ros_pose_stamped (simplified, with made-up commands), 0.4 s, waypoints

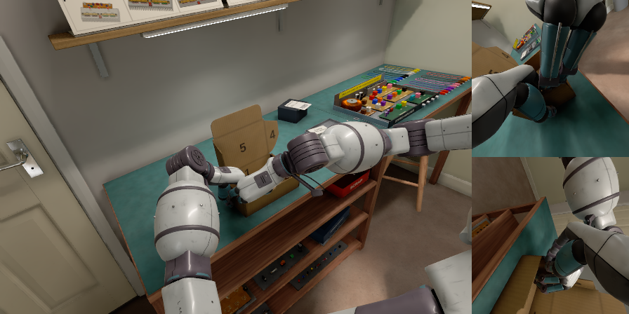R 664 198 892, 70 -3 -72, 7 100 3, 0, tips 20 47 152, 29 63 154, 6 62 154. L 722 199 827, 10 -6 -99, 0 100 -6, 13, tips 20 -43 153, 30 -75 155, 6 -77 153. Base. Camera 159 499 1431, 72 -42 -56, -57 -82 -11
right_pose: {position: {x: 0.6643, y: 0.1982, z: 0.8922}, orientation: {x: 0.040, y: 0.926, z: 0.000, w: 0.376}}
right_gripper: {position: 0.0000}
right_thumb: {thumb_x: 0.0204, thumb_y: 0.0470, thumb_z: 0.1523}
right_index: {index_x: 0.0291, index_y: 0.0630, index_z: 0.1539}
right_middle: {middle_x: 0.0062, middle_y: 0.0621, middle_z: 0.1536}
left_pose: {position: {x: 0.7219, y: 0.1994, z: 0.8267}, orientation: {x: -0.003, y: 0.998, z: -0.028, w: 0.052}}
left_gripper: {position: 0.0126}
left_thumb: {thumb_x: 0.0203, thumb_y: -0.0429, thumb_z: 0.1525}
left_index: {index_x: 0.0298, index_y: -0.0751, index_z: 0.1548}
left_middle: {middle_x: 0.0056, middle_y: -0.0767, middle_z: 0.1525}
base: {forward: 0.0000, left: 0.0000, turn_left: 0.000}

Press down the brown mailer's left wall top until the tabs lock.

right_pose: {position: {x: 0.6517, y: 0.1431, z: 0.9202}, orientation: {x: 0.032, y: 0.937, z: 0.002, w: 0.348}}
right_gripper: {position: 0.0002}
right_thumb: {thumb_x: 0.0215, thumb_y: 0.0525, thumb_z: 0.1512}
right_index: {index_x: 0.0297, index_y: 0.0608, index_z: 0.1532}
right_middle: {middle_x: 0.0052, middle_y: 0.0621, middle_z: 0.1536}
left_pose: {position: {x: 0.7232, y: 0.1996, z: 0.8267}, orientation: {x: -0.002, y: 0.998, z: -0.022, w: 0.050}}
left_gripper: {position: 0.0369}
left_thumb: {thumb_x: 0.0215, thumb_y: -0.0315, thumb_z: 0.1528}
left_index: {index_x: 0.0299, index_y: -0.0895, index_z: 0.1537}
left_middle: {middle_x: 0.0056, middle_y: -0.0877, middle_z: 0.1535}
base: {forward: 0.0001, left: 0.0000, turn_left: 0.000}
